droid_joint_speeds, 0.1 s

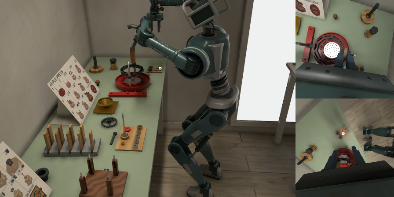R joints 137 36 -121 83 -55 95 127, 481 -230 332, 0 -1 -100, -100 -3 0, 44. L joints 109 -3 -97 65 -97 89 87, 569 -43 251, 45 16 -88, 34 -94 0, 9. Torso joints 326. Base. Camera -407 1638 973, 40 -77 -51, -90 -44 -4

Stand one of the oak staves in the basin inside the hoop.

[0.00, 0.01, 0.00, 0.01, 0.00, 0.00, 0.00, 0.60, -0.06, 0.01, -0.04, 0.06, -0.04, -0.05, 0.07, 1.00, 0.000, 0.000, 0.000, 0.00]
